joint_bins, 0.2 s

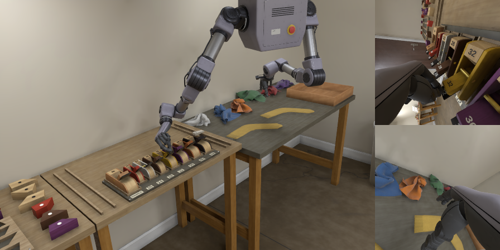R joints -29 -4 127 158 57 -161, 330 -196 1022, 7 -13 -99, 94 -32 11, 96, tips 15 -12 123, 26 105 124, 5 106 125, -16 106 122, -40 102 103. L joints -38 41 85 20 -99 99, -28 593 953, -65 -27 -71, 37 -93 1, 0, tips 12 -47 122, 20 -48 124, 5 -51 124, -12 -43 55, -28 -40 51. Torso joints 787. Base. Camera -1446 1015 1698, 87 -32 -39, -37 -93 -6

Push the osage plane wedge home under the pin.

128 128 128 128 128 128 255 128 128 128 128 128 128 128 128 128 128 128 128 128 128 128 128 129 129 129 127 128 0 127 139 136 128 122 132 128 122 132 128 127 127 128 128 127 128 128 128 128
